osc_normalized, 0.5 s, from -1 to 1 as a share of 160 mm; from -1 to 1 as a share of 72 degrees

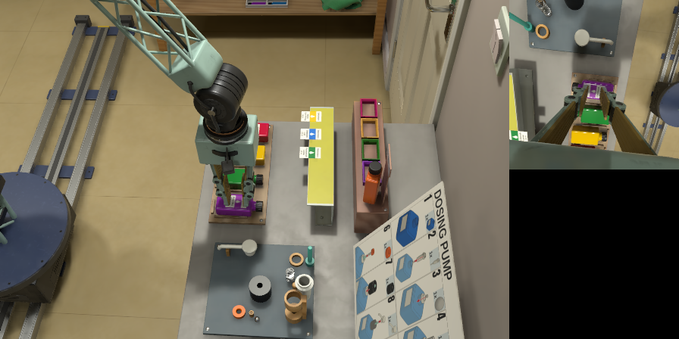R 900 -207 56, 0 0 -100, -100 3 0, 32. Camera 1080 -990 1204, -10 60 -80, 99 8 -6

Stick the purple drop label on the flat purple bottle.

[0.008, 0.007, 0.023, -0.002, -0.014, 0.000, 0.64]
